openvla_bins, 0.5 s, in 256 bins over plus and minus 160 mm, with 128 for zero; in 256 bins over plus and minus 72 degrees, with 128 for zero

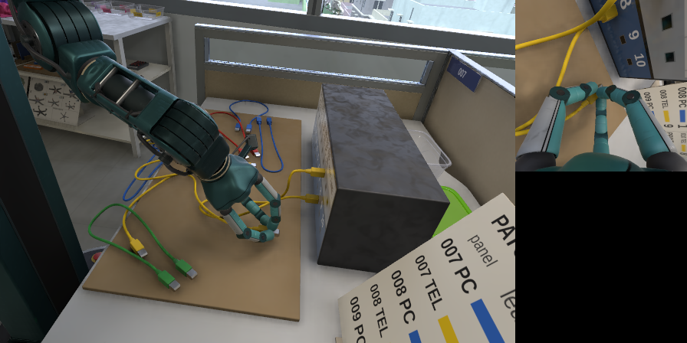R 22 94 558, 60 68 42, 38 23 -90, 4, tips 0 -15 152, 0 0 149, -13 7 153. Base. Camera 442, 7 -82 -57

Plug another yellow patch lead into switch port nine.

116 145 127 131 125 125 0 128 128 128 128 128 128 128 128 128 128 128 128
